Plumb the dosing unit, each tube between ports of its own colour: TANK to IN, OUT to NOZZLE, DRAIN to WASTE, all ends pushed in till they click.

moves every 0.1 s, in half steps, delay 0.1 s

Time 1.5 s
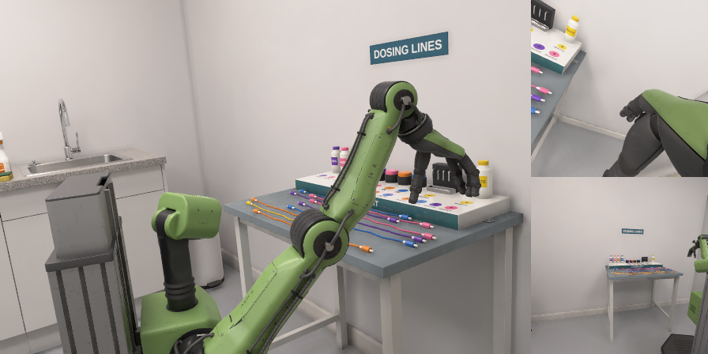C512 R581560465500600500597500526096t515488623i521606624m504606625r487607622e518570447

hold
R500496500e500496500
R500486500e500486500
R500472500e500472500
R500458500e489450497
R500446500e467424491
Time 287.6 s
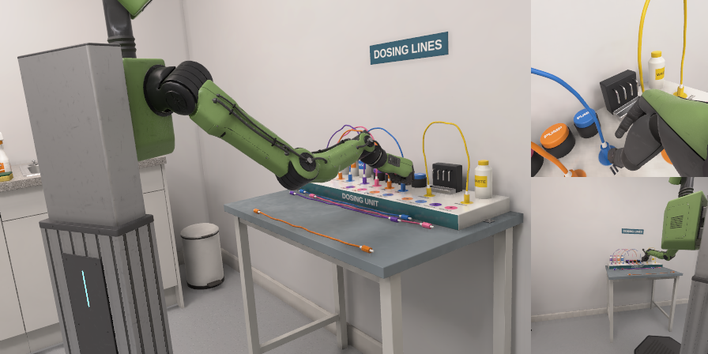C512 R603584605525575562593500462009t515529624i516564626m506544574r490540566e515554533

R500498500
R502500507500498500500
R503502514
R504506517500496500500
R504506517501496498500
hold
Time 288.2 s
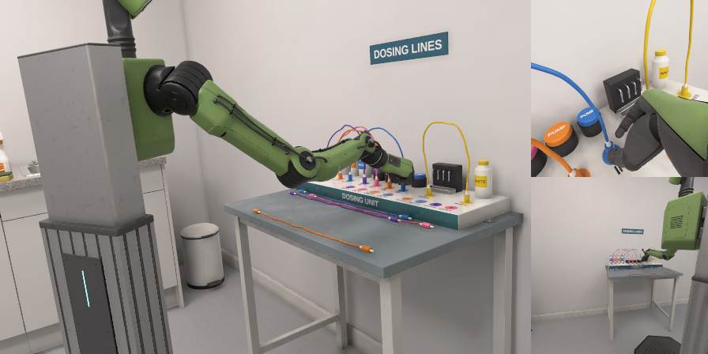C512 R604585608524575562593500464010t515529624i516564626m506544574r490540566e515553536

R500500504
hold
R500500500500500500500
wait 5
R503502508t500505500i500494500
R506502513500498500500
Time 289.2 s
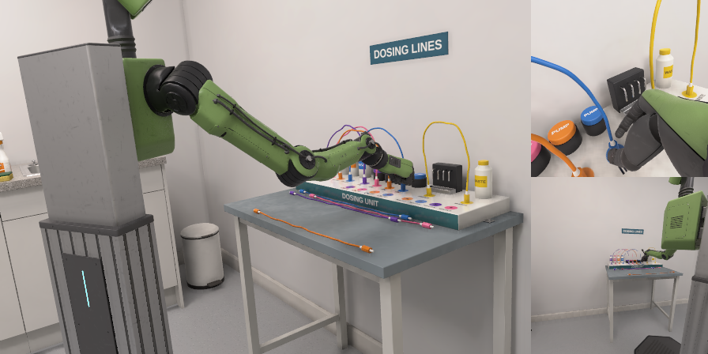C512 R604586609523574563594500465009t515530624i516563626m506544574r490540566e515552537

R506500511t500505500i500494500
Rt500505500i501493500
Rt500504500i501494500
Rt500504500i501493499
Rt500505500i500498499
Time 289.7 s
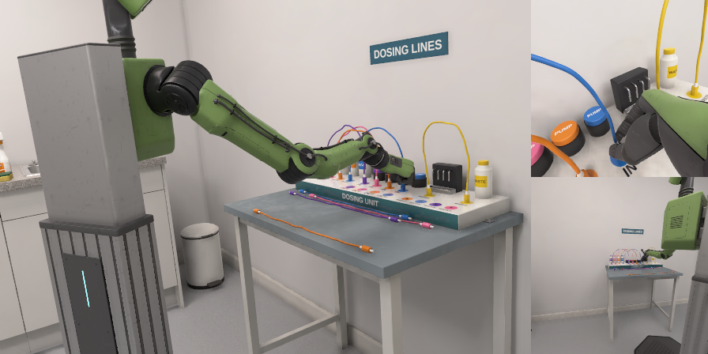C512 R605585610523574563594500466000t515536625i516555627m506544574r490540566e515551539

Rt500502500i501495499
R498502499t501514495i503483494m500500499r500500499
R499504497t503526488i506470486m500500497r500500497
R501508498t504535482i507463479
R501514498m500500497r500500497
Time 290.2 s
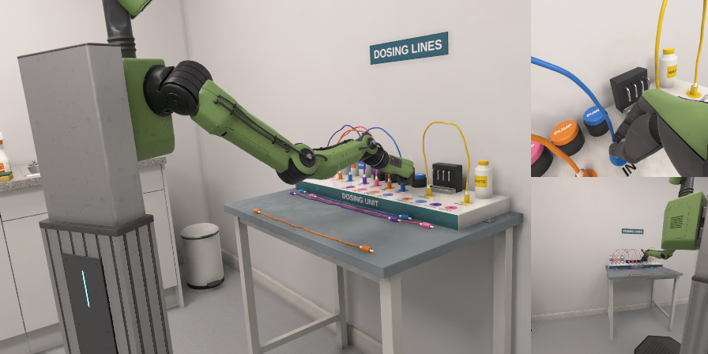C512 R605586610523574563594500466000t516538625i517553626m506544571r490540563e515551538

R501520498m500500497r500500497
R500524496i507465480m500500497
R500530494m500500497r500500497
R502534494497498503500
R501534496t503533483m500500497r500501497
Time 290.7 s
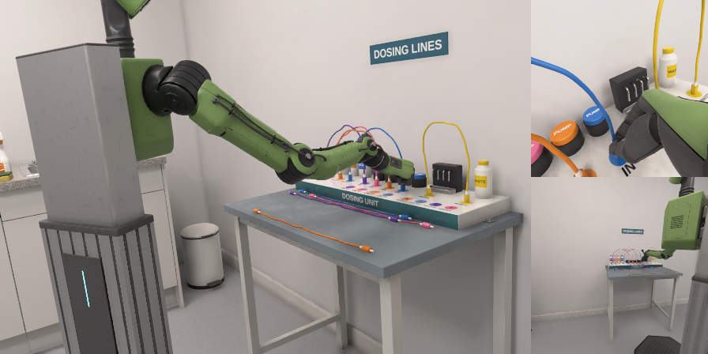C512 R605586610524573564594499467000t517538624i517553626m506544567r490540559e515551538

hold
R501534496
R501534498m500500497r500501498
hold
hold
Rm500501499r500501499
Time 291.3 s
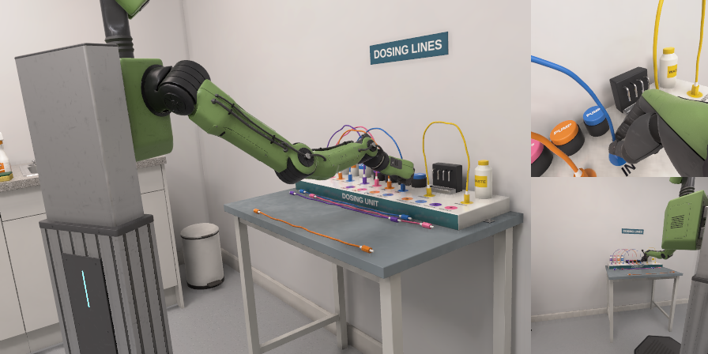C512 R605586610524573564594499467000t517538624i517553626m506544563r490542556e515551538

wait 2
R498514499496502505500t502530485i506467482m500500501r500500501
R497500501t500517493i503482492m500499505r500499504
R497496501t499498499i500503498m500499509r500499505
R495496496t499490500i499513500m500501508r500497507
R492494488500502500500t500489500i499513499m500501505r500498507
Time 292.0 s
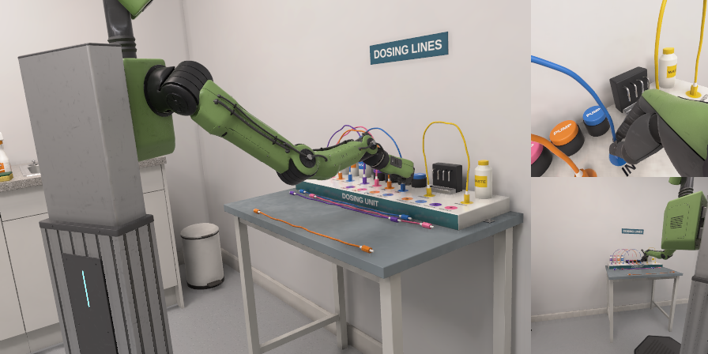C512 R605586610523574563594500466000t516537624i516555626m506544569r490542560e515552538

R492492477501502498500t499490501i498512499m500500502r500499505
R490492470499502497500t499497501i499504500m500500501r500500503
R485490466499502497500i499500500m500499501
R473480459500504496500t500501500i500498501m500499501
R463474451496502494500
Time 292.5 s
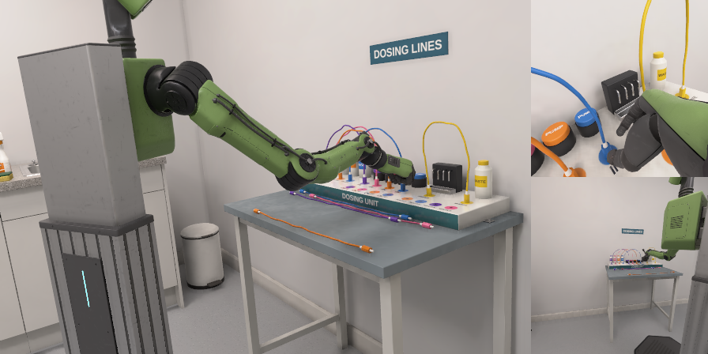C512 R602584603526574562593498464013t515528625i515567625m506544573r490540566e514555527

R470482450484492487500m500500501
R484494453469480481500m500500501
R494502455459472478500
R495502457457470477500
R495502457457470477500
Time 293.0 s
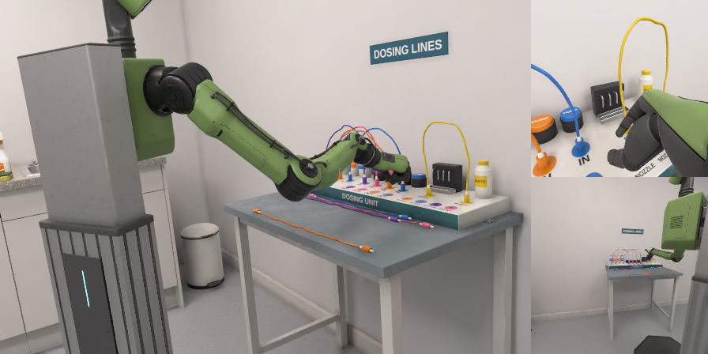C512 R597581590530583548595477479011t515528624i515566626m506544574r490540566e514555511

R495498457457472479500
R495498457457472479500
R494498459457470479500
R494500459457470479500
R496500460457470479500
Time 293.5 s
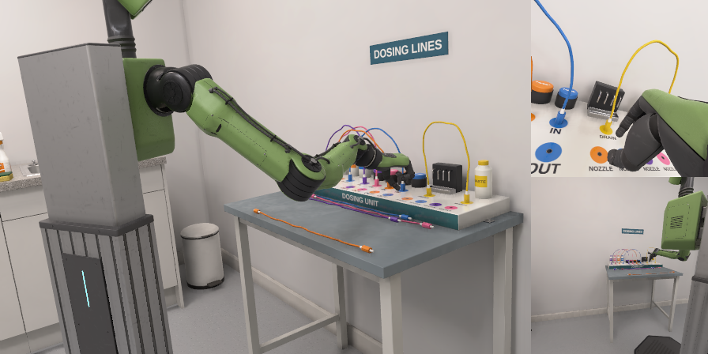C512 R596581578538590523589458517011t515528624i515566626m506544574r490540566e516551498

R496502460457470479500
R494504459456470481500
R494508459456472481500
R495512457455470483500
R495516457455470483500
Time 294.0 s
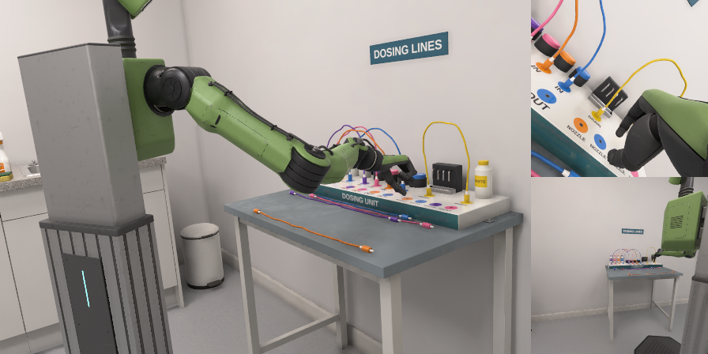C512 R596581566551586500572457555011t515528624i515566626m506544574r490540566e518543487

R496518455455470485500
R496518455455472485500
R496520454454472486500
R496520454454470486500
R496518454454470486500
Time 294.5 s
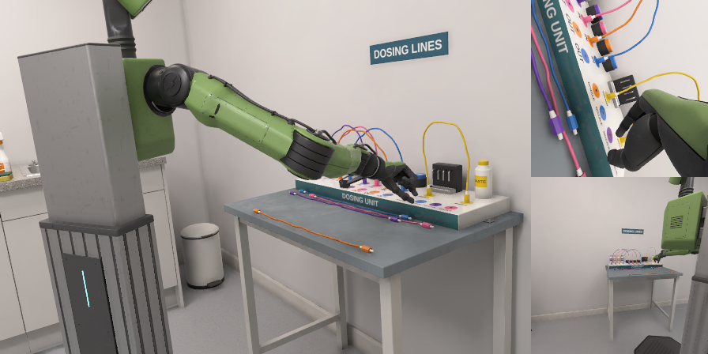C512 R596585554565574482548478585011t515528624i515566626m506544574r490540566e519534478

R496514454454472486500
R497514458456474487500
R503520465461476489500
R510526474471480491500
R516534491486488492500
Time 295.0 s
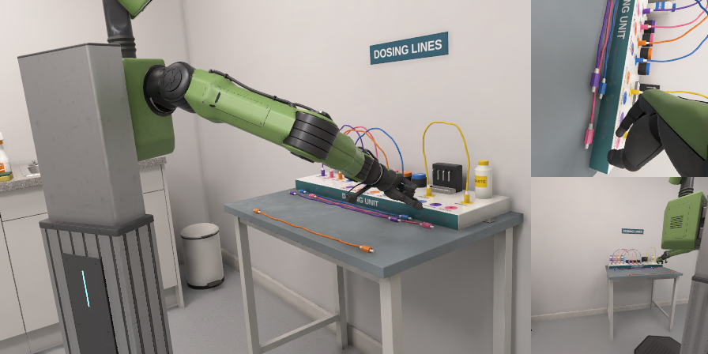C512 R597589544578557474525509596011t515528624i515566626m506544574r490540566e520528475

R515538506
R508526512501498498500
R503510508
hold
hold
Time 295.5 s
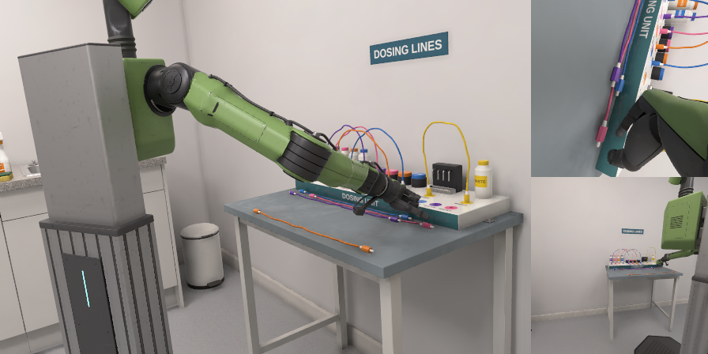C512 R599595544581554476521512597011t515528624i515566626m506544574r490540566e516537477

hold
hold
hold
R500498500
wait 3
R507516505501500498500
R516532508
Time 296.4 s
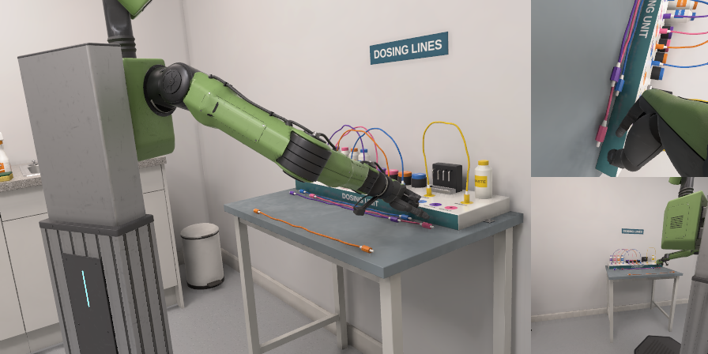C512 R599595544581554476521512597011t515528624i515566626m506544574r490540566e516538478

R513538510
R507528505
R493514495499500502500
R481504488499500504500
R476498484498500506500
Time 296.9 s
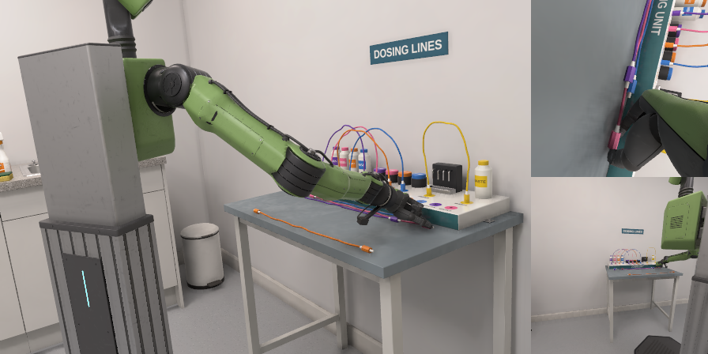C512 R601602545581554476521511597011t515528624i515566626m506544574r490540566e513544481

R473498485498500506500
R482492491
R490486494
R493468495
R491458495498502499500
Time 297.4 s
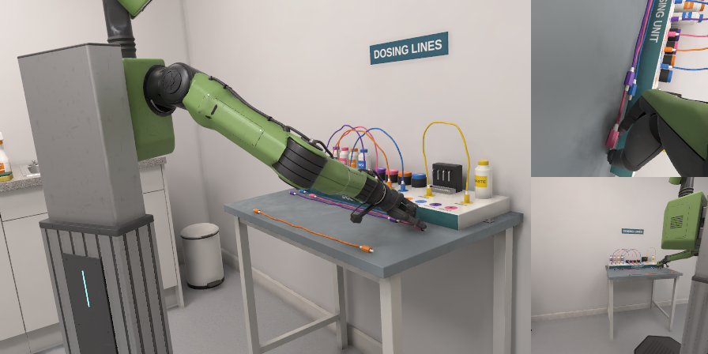C512 R596600542579556475521513597011t515528624i515566626m506544574r490540566e516537476

R493468495
R496488499
R500498500500500500500
R499500502
R497498501500502500500
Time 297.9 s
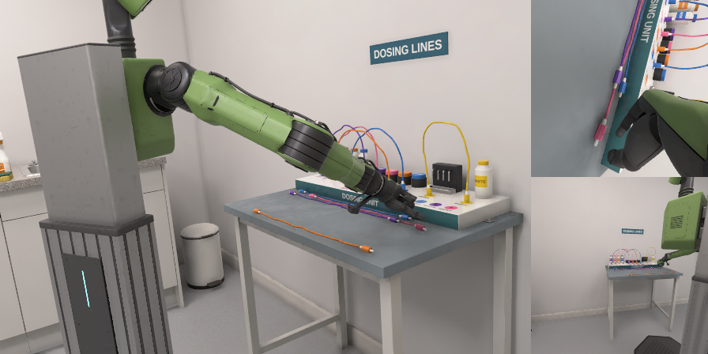C512 R595595542579556474522514597011t515528624i515566626m506544574r490540566e518531474

R491486501500510500500
R484468502503520499500
R470450501503532499500
R458440499503544497500
R450434491505548493500
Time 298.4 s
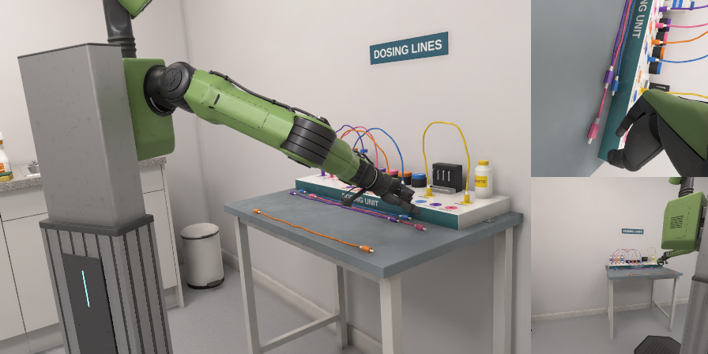C512 R591587541574556462538512592011t515528624i515566626m506544574r490540566e520528475

R447436486507546494500
R456444485505538493500
R468460488504528495500
R483478494503516497500
hold
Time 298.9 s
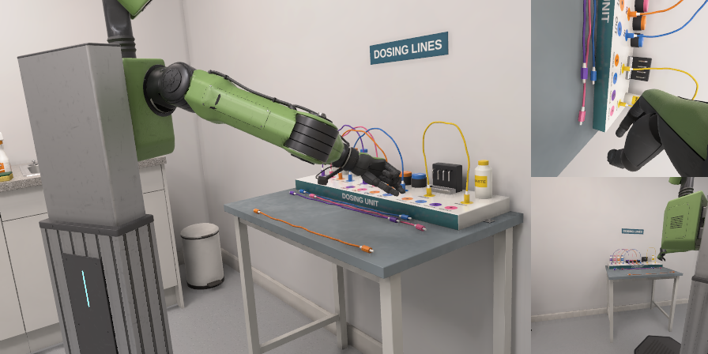C512 R579574538561555443566506575011t515528624i515566626m506544574r490540566e521528477

hold
hold
hold
R501500498 B501500500
B509500498
B522500494
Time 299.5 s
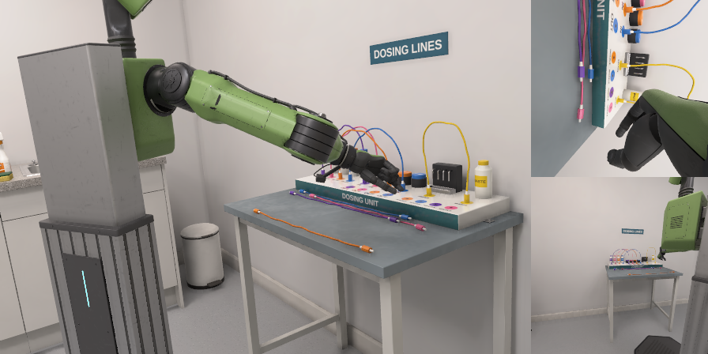C512 R579574538560555442567505574011t515528624i515566626m506544574r490540566e522528478

B538499485
R503504508497500501500 B550498475
B558498473
B561497475
B559497476
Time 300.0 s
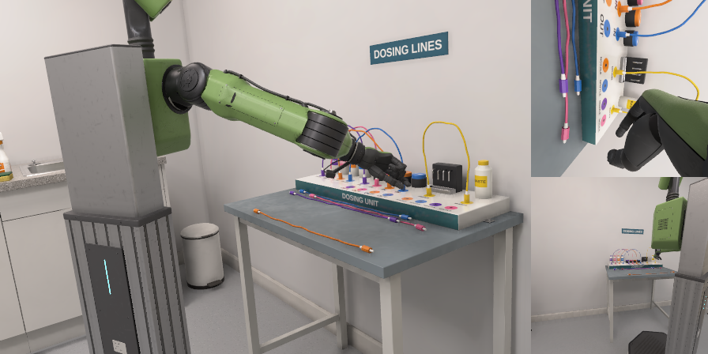C512 R591574552558555440569506572011t515528624i515566626m506544574r490540566e532528495

B551497480
R498498499 B538498486
B524498491
hold
hold
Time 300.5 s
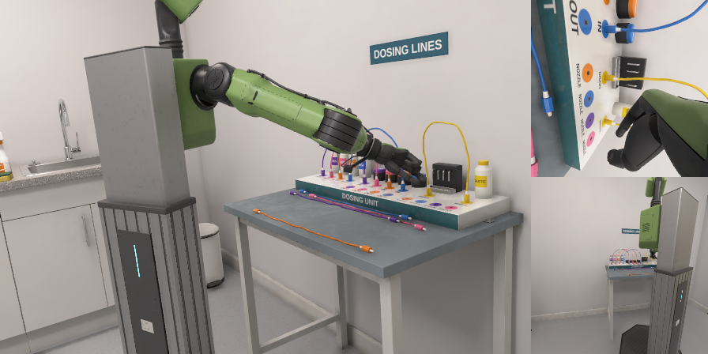C512 R602574561555555437573506568011t515528624i515566626m506544574r490540566e539528504

hold
hold
hold
hold
hold
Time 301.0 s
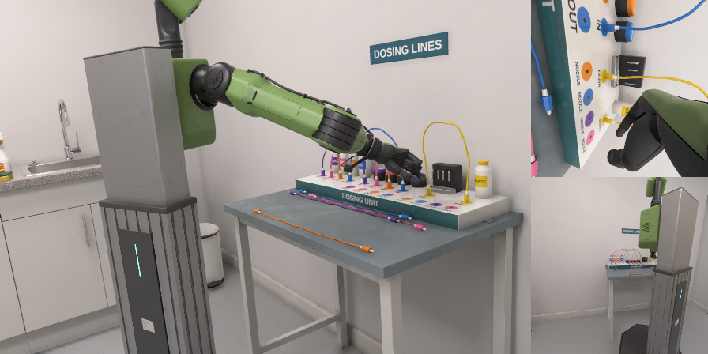C512 R602574560555555437573506568011t515528624i515566626m506544574r490540566e539528504

hold
R476488503 B500500500
R457482504501502498500
R456496487509516498500
R466522465519532499500
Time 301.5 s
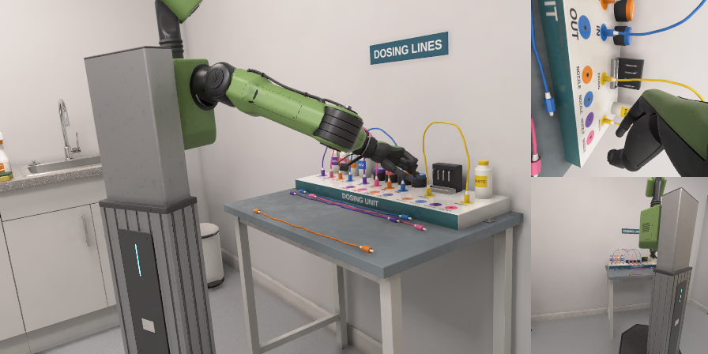C512 R596572561555555437573505568011t515528624i515566626m506544574r490540566e539526504

R473542450525544501500
R480550446527546500500
R506568458526540504500
R529584471523530507500
R530580484516516509500
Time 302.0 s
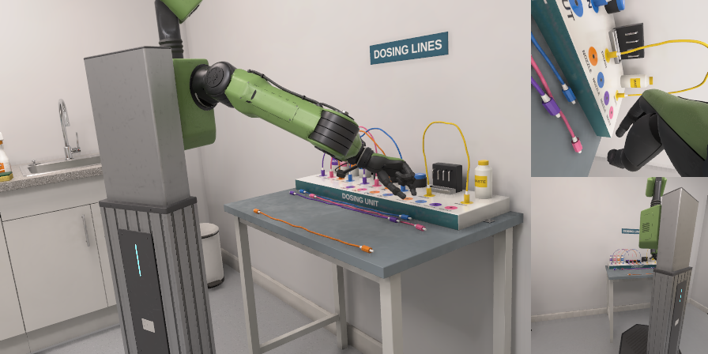C512 R592585549531570435592494538011t515528624i515566626m506544574r490540566e533535503

R515562490510504509500
R503534497
hold
hold
hold
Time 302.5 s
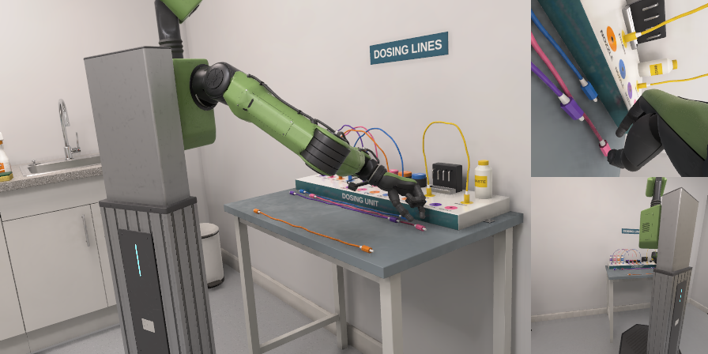C512 R595597548525575438594497534011t515528624i515566626m506544574r490540566e531540504

R502518492502500501500
R503532482503500503500
R503532484
R502520492501498502500
R501510498
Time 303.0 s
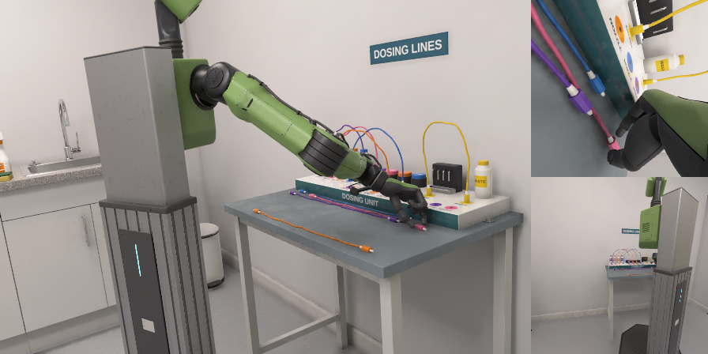C512 R596602545523576440594498534011t515528624i515566626m506544574r490540566e529541503

R500504500
R500502500
Rt502500500
Rt502504500i501495500
Rt502505500i501494500
Ri501493500
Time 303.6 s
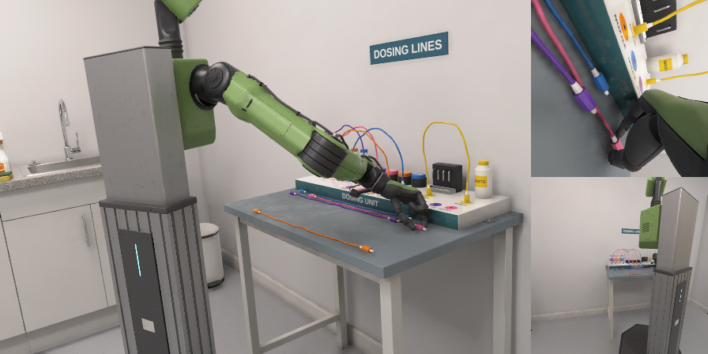C512 R596602545523577440594498534010t514529624i515565626m506544574r490540566e529541503

Rt501505500i501492499
Rt501504500
Rt501504500
Rt501504499i501494499
Rt502510497i502488496m500500498r500501498
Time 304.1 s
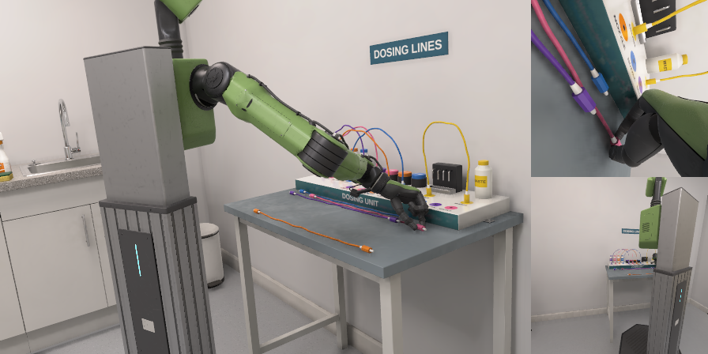C512 R596602545524577440594498534003t514534625i515560626m506544574r490540566e529541503

Rt502516494i503482493m500500497r500500497
Rt502516494i503481492m500500497
Rt502517494i503481493m500500497r500500497
Rm500500497r500500497
Rm500500497
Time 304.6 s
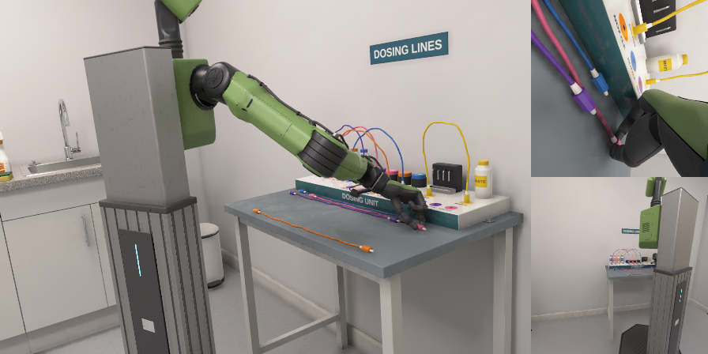C512 R596602545524577440594498534001t515535624i516558626m506544570r490540562e529541503

Rm500500497r500500497
hold
R498498499m500500497r500501497
R498476499497502495500
R498446506499502489500t502515495i503484494m500500497r500501498
R495414526513500477500t502509497i502489496m500500497r500501498
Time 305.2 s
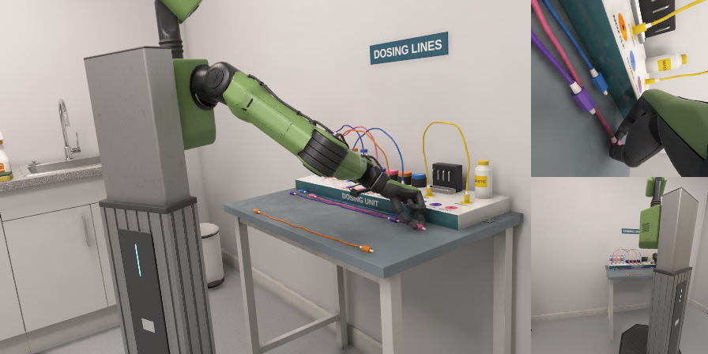C512 R596599545525576439594496534001t515535624i516558626m507544566r490541558e531537502

R493398546528496469500t501508498i501491497m500501498r500501499
R509410569541488473500t501509498r500502499
R535438581547482481500t502512497i502489497
R571470579546476493500t501510497i501491497
R595492566543472502500t501509497
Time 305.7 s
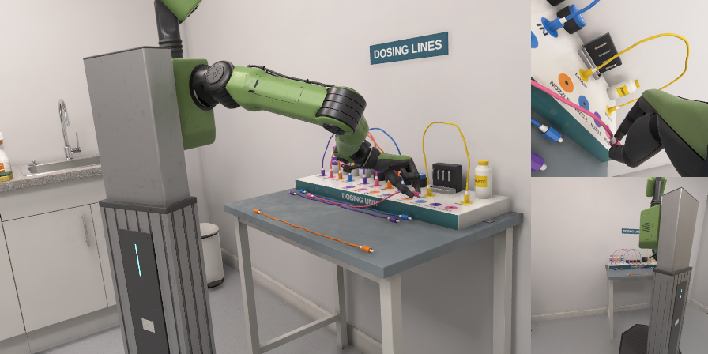C512 R600579561546583467587466536002t515534625i516558626m507545563r490543556e544511504

R600502550541468510500t501509497
R589500539540468514500t502512496i502489496
R571500529537466515500t502514496i502487496
R552500522539466518500t502515495i502486495
R532498512541468524500t502517495i503484494
